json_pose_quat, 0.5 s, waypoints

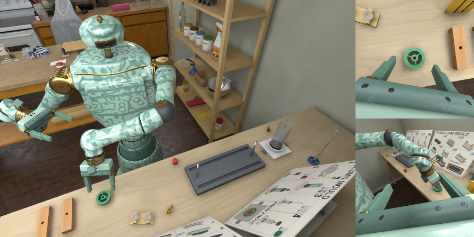R 350 -214 260, 39 88 -27, 92 -38 11, 110. L 525 -95 60, 43 -7 -90, -14 -99 0, 84. Base. Camera 944 163 770, -72 12 -68, 19 98 -3
{"right": {"position": [0.350, -0.214, 0.260], "rotation": [0.299, -0.643, -0.472, -0.524], "gripper": 0.110}, "left": {"position": [0.525, -0.095, 0.060], "rotation": [0.018, 0.972, -0.070, 0.222], "gripper": 0.084}, "base": [0.000, 0.000, 0.000]}

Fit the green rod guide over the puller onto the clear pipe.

{"left": {"position": [0.542, -0.097, 0.023], "rotation": [0.019, 0.972, -0.070, 0.223]}}
